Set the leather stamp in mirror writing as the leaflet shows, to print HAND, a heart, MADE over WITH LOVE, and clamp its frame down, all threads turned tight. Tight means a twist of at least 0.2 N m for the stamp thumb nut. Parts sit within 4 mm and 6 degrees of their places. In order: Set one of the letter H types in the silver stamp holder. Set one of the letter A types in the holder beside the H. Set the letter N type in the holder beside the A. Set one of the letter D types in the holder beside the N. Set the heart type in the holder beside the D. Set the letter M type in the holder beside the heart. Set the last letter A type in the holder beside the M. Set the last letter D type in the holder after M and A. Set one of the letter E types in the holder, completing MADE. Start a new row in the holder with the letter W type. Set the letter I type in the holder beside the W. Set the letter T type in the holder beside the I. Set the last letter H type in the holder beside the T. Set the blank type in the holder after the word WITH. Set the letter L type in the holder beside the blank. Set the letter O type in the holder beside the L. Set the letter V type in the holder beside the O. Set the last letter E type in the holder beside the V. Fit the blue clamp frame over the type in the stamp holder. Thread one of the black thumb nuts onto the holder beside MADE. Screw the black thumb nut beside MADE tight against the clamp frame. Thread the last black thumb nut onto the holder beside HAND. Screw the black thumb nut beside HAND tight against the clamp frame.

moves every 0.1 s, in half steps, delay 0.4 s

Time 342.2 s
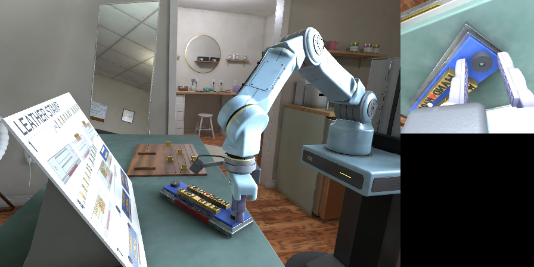C512 R523572376500600500505500400035e569480429

R500500500
hold
hold
R503500501500528500500
R506500500500574500500
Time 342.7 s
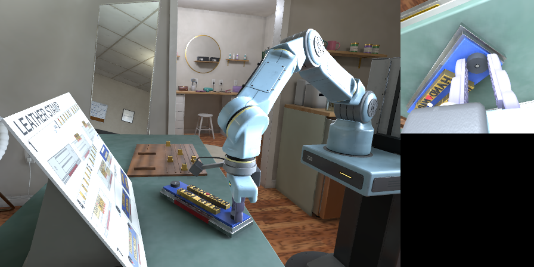C512 R523572375500600500505500400023e569481429

R510500498500602500500
R509500496501608502500
R508502494501612502500e533492469
R508502492501614502500
R508502492503614501500
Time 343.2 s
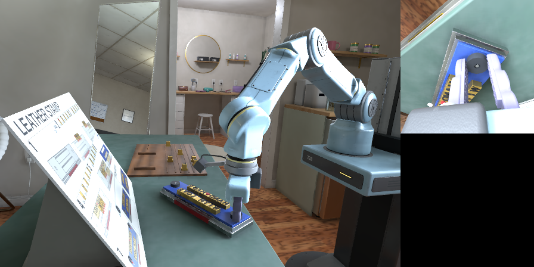C512 R524572374501600500460500408023e571480426

R505502491503614501500
R502502490500616500500
R501502491500618500500
R499502492502616499500
R497502493503616501500
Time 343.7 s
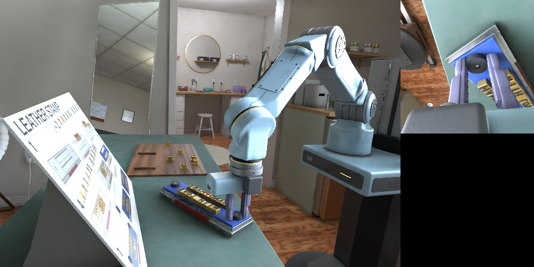C512 R526573372500600500401500489023e579479418

R495502493503618501500
R494502496502616499500
R492502497502614499500
R491502499500616500500e519526473
R492502501500616500500
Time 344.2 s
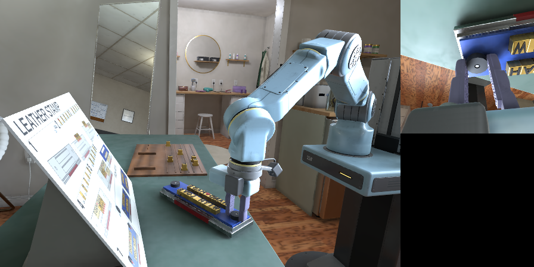C512 R525573369500600500445500583023e584483411

R491502504500616500500
R493502505502614499500
R494502507502616499500
R495502509501616502500
R498502510501616502500
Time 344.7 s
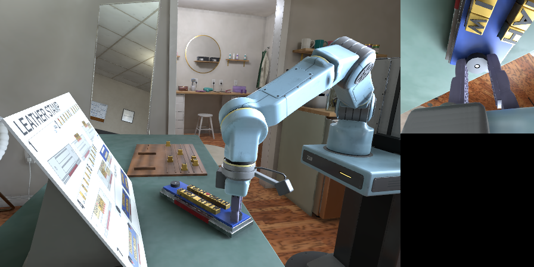C512 R522573369500600499547501588023e588490405

R499502509500616500500
R502502510500616500500
R504502509500616500500e522524480
R506500508501614502500e526524478
R505500507501596502500e523522482
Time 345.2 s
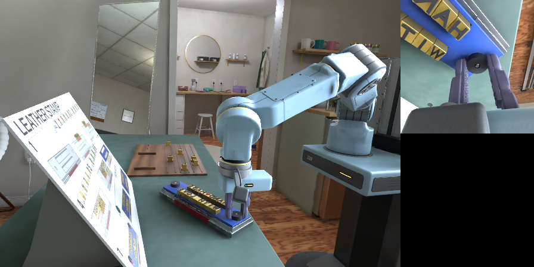C512 R521573372500600500600500499023e592494401

R503500503500550500500
R500500500500516500500
hold
hold
R500500500500504500510
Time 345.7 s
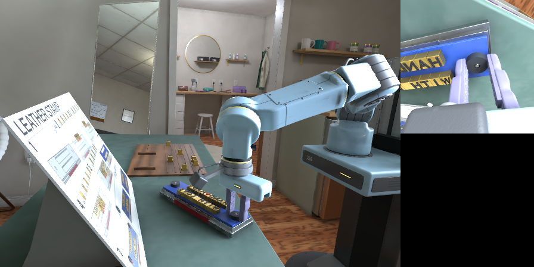C512 R522573374500600500566500425023e597499397

hold
hold
hold
R500498500
R500492500
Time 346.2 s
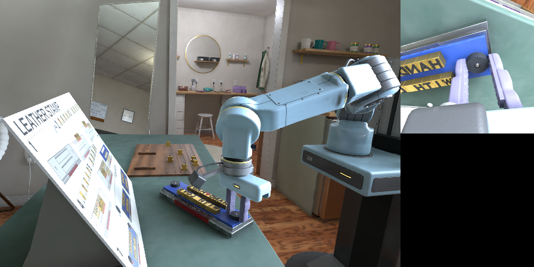C512 R522573374500600500565500424033e597499397

R498484501
R498474501
R502458504499496503527
R505436507497488503500
R512426508492474508500
R519440514487456510500
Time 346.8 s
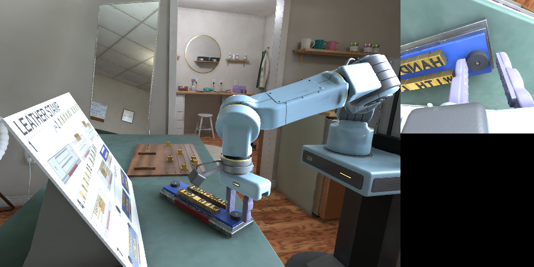C512 R521571374500600500564500424033e597498397

R525456518483446511500
R525460518481442512500
R525460518480444510500
R525462518479446507500
R522466517482452503500
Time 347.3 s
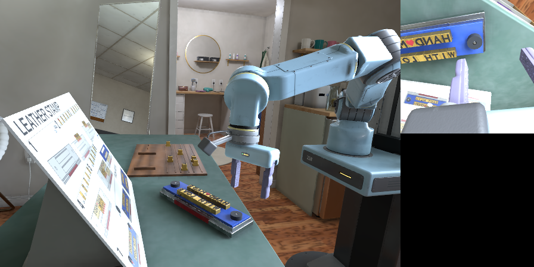C512 R524555376495599491582500442060e604479400

R520472511486460502500
R516478508487470501500
R509486505491482499500e494484518
R503492503496490500500
hold
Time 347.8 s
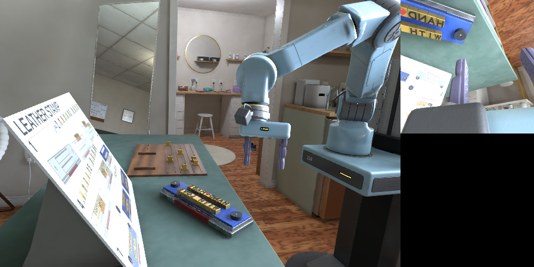C512 R531545381496596471599501487060e605460413

hold
hold
hold
hold
hold
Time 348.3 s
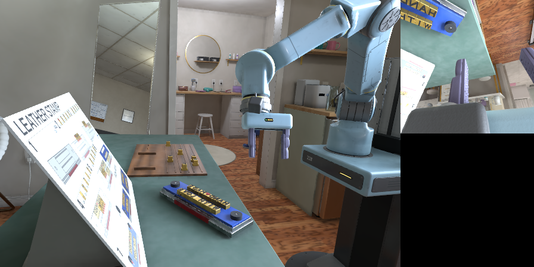C512 R533542382499594466600501500060e604457415

hold
hold
hold
hold
hold
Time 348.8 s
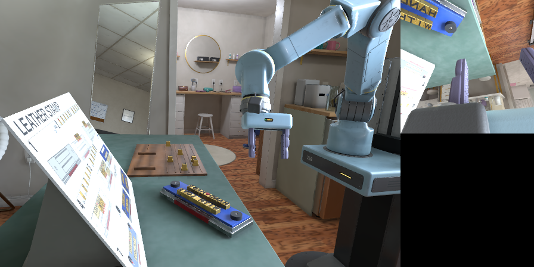C512 R532542382499594466600501500060e604457415

hold
hold
hold
hold
hold
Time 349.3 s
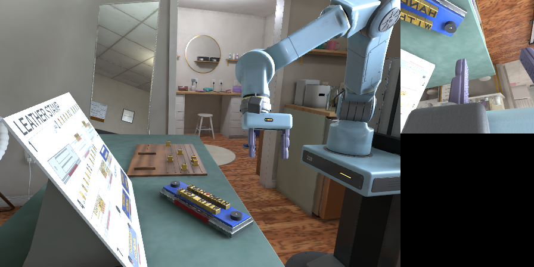C512 R532542382499594466600501500060e604457415

done
